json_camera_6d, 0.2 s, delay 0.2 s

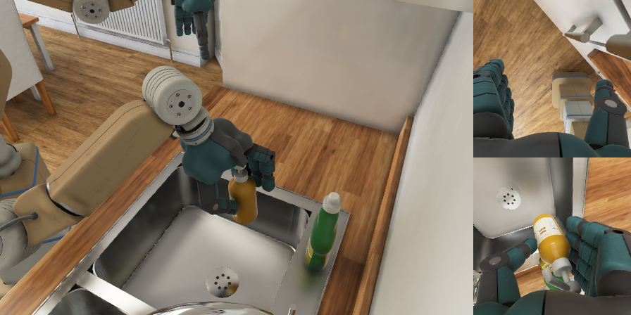R 8 64 713, 40 60 70, 56 -76 33, 48, tips 0 -39 180, 43 35 183, 14 35 183, -14 35 183, -43 34 183. L -131 -396 1177, 0 72 70, 31 66 -68, 156, tips 0 97 180, 43 -93 183, 14 -93 183, -14 -93 183, -43 -93 183. Camera 812, 0 -72 -70
{"right": {"position": [0.008, 0.064, 0.713], "rotation": [-0.723, -0.263, 0.639, 0.564, -0.758, 0.327], "gripper": 0.048, "thumb": [0.000, -0.039, 0.180], "index": [0.043, 0.035, 0.183], "middle": [0.014, 0.035, 0.183], "ring": [-0.014, 0.035, 0.183], "little": [-0.043, 0.034, 0.183]}, "left": {"position": [-0.131, -0.396, 1.177], "rotation": [0.949, -0.217, 0.227, 0.314, 0.661, -0.682], "gripper": 0.156, "thumb": [0.000, 0.097, 0.180], "index": [0.043, -0.093, 0.183], "middle": [0.014, -0.093, 0.183], "ring": [-0.014, -0.093, 0.183], "little": [-0.043, -0.093, 0.183]}}

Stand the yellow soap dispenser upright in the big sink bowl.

{"right": {"position": [-0.030, 0.123, 0.766], "rotation": [-0.785, -0.224, 0.578, 0.502, -0.777, 0.380], "gripper": 0.033, "thumb": [0.000, -0.023, 0.176], "index": [0.043, 0.028, 0.182], "middle": [0.014, 0.028, 0.182], "ring": [-0.014, 0.028, 0.182], "little": [-0.043, 0.029, 0.182]}, "left": {"position": [-0.131, -0.396, 1.177], "rotation": [0.949, -0.219, 0.225, 0.314, 0.661, -0.681], "gripper": 0.156, "thumb": [0.000, 0.097, 0.180], "index": [0.043, -0.093, 0.183], "middle": [0.014, -0.093, 0.183], "ring": [-0.014, -0.093, 0.183], "little": [-0.043, -0.093, 0.183]}}
